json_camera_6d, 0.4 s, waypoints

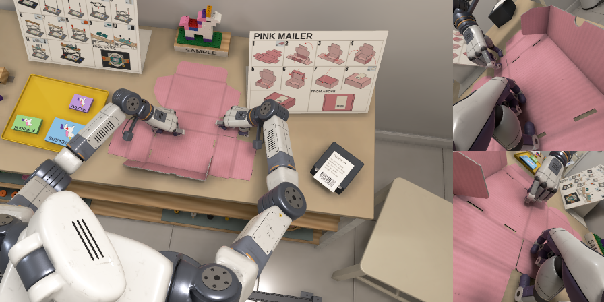R 20 -67 1449, -9 32 94, -96 -29 1, 25, tips 17 19 106, 16 74 108, 6 44 74, -10 40 66, -21 39 60. L -200 -57 1447, 0 34 94, -99 -13 5, 21, tips 14 -22 105, 17 -72 105, 6 -44 73, -10 -41 64, -22 -40 58. Base. Camera 1330, 0 -35 -94
{"right": {"position": [0.020, -0.067, 1.449], "rotation": [-0.280, 0.900, -0.334, -0.956, -0.293, 0.011], "gripper": 0.025, "thumb": [0.017, 0.019, 0.106], "index": [0.016, 0.074, 0.108], "middle": [0.006, 0.044, 0.074], "ring": [-0.010, 0.040, 0.066], "little": [-0.021, 0.039, 0.060]}, "left": {"position": [-0.200, -0.057, 1.447], "rotation": [-0.133, 0.934, -0.332, -0.991, -0.125, 0.045], "gripper": 0.021, "thumb": [0.014, -0.022, 0.105], "index": [0.017, -0.072, 0.105], "middle": [0.006, -0.044, 0.073], "ring": [-0.010, -0.041, 0.064], "little": [-0.022, -0.040, 0.058]}, "base": [0.000, 0.000, 0.000]}

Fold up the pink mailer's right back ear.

{"right": {"position": [0.009, -0.070, 1.451], "rotation": [-0.281, 0.895, -0.346, -0.947, -0.317, -0.053], "gripper": 0.025, "thumb": [0.016, 0.019, 0.107], "index": [0.016, 0.074, 0.108], "middle": [0.006, 0.044, 0.074], "ring": [-0.010, 0.040, 0.066], "little": [-0.021, 0.039, 0.060]}, "left": {"position": [-0.202, -0.048, 1.465], "rotation": [-0.134, 0.927, -0.351, -0.991, -0.126, 0.046], "gripper": 0.024, "thumb": [0.016, -0.021, 0.106], "index": [0.016, -0.074, 0.107], "middle": [0.006, -0.044, 0.072], "ring": [-0.010, -0.041, 0.064], "little": [-0.021, -0.039, 0.057]}, "base": [0.000, 0.001, 0.000]}
